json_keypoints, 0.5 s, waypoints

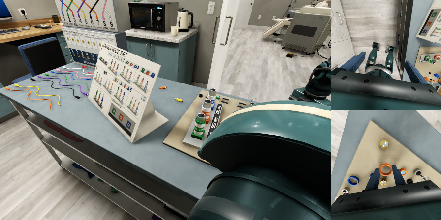R 17 -761 41, 1 -1 -100, -87 50 -1, 35. L 352 7 401, 0 0 -100, 0 -100 0, 110. Base. Head -47 38. Camera 88 -63 455, 54 -58 -62, -73 -68 0
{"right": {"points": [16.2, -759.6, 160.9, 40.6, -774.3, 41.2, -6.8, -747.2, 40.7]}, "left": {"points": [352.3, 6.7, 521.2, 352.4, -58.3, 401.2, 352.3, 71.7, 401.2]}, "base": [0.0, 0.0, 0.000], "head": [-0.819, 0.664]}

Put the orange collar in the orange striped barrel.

{"right": {"points": [117.7, -673.4, 228.5, 136.4, -692.1, 108.8, 101.1, -657.0, 108.2]}, "left": {"points": [352.4, 7.2, 521.2, 352.5, -57.9, 401.2, 352.4, 72.1, 401.2]}, "base": [0.1, -0.2, 0.000]}
